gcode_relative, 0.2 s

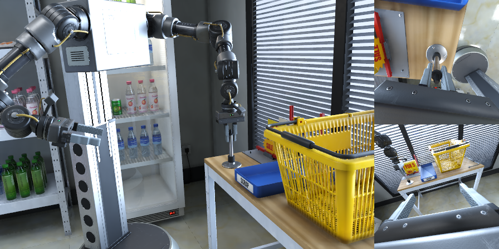R 370 -446 273, 73 61 -30, 64 -77 2, 110. L 537 139 115, 0 0 -100, -76 -64 0, 21. Base. Camera 1030 -1082 505, -48 84 -24, 87 48 -6

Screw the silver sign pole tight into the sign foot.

T2 G91 G1 X0.0 Y0.0 Z0.0 A0.0 B0.0 C-23.6 S0.0
